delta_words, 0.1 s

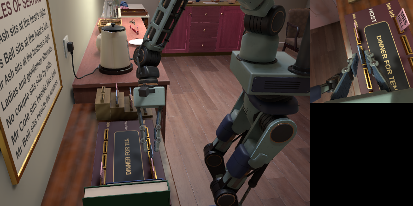R -7 498 664, 5 88 -48, -99 -1 -12, 22. Base. Camera 483, 1 46 89, 100 -1 0

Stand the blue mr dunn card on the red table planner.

R up 11 B500500500
